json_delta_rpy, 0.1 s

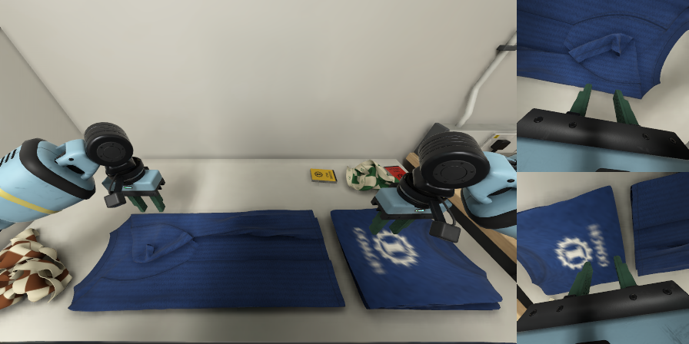R 383 -302 1004, 0 -1 -100, -2 100 -1, 40. L 460 301 983, 1 1 -100, -1 100 1, 40. Base. Head 0 42. Camera 166 1 1380, 74 0 -67, 0 -100 0

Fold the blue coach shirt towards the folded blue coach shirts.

{"base": {"forward": -0.1, "left": -14.4, "turn_left": 0.0}}
